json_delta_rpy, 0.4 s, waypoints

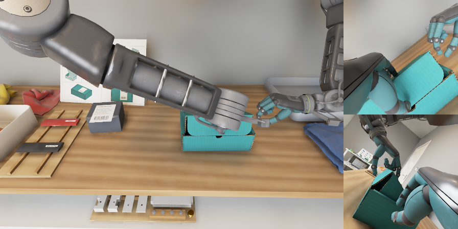R -110 -165 84, 34 60 -73, 36 63 68, 7, tips 15 26 125, 17 52 121, 6 43 74, -10 40 66. L -102 -13 109, 26 -18 -95, -78 53 -32, 38, tips 15 -19 124, 11 -97 123, 6 -47 71, -10 -40 63. Base. Camera -486 324 471, 76 -33 -55, -41 -91 -1

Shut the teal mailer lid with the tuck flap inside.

{"right": {"position": {"x": 0.3, "y": -15.6, "z": 20.6}, "rotation": {"roll": -12.8, "pitch": 6.7, "yaw": 0.8}, "grip": 0.15, "thumb": {"thumb_x": 0.1, "thumb_y": 0.1, "thumb_z": 0.0}, "index": {"index_x": -2.1, "index_y": 14.8, "index_z": 4.3}, "middle": {"middle_x": -0.4, "middle_y": 0.3, "middle_z": -0.1}, "ring": {"ring_x": 0.0, "ring_y": 0.0, "ring_z": 0.1}}, "left": {"position": {"x": -7.1, "y": 4.7, "z": -22.4}, "rotation": {"roll": 10.7, "pitch": 15.6, "yaw": 1.0}, "grip": 0.29, "thumb": {"thumb_x": 0.0, "thumb_y": -0.3, "thumb_z": 0.0}, "index": {"index_x": 4.1, "index_y": 23.3, "index_z": 2.2}, "middle": {"middle_x": 0.0, "middle_y": 1.7, "middle_z": -3.3}, "ring": {"ring_x": 0.0, "ring_y": -0.5, "ring_z": -3.0}}}
